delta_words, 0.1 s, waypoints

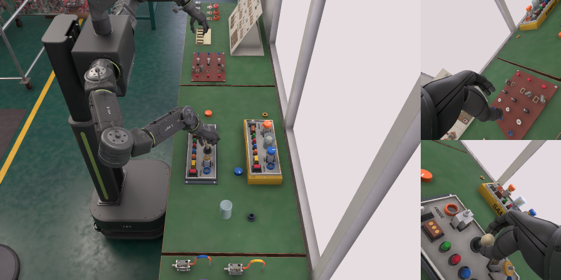R -4 1032 936, -2 100 -1, 97 2 23, 28, tips 12 19 105, 20 59 106, 5 59 106, -8 34 54, -18 33 48. L -50 899 1543, 0 100 0, -96 0 26, 36, tips 13 -15 105, 20 -64 106, 6 -64 105, -9 -34 55, -18 -33 50. Base. Camera 1090, 0 74 68, 100 -1 0

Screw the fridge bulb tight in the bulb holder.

R right 3 up 3 away 1 tipaway 1 ccw 31 tipright 1 open 2t500500500i500500500m500500500r500500501l500500500 L right 1 open 1t499501500r500500500l500500500 B500501500
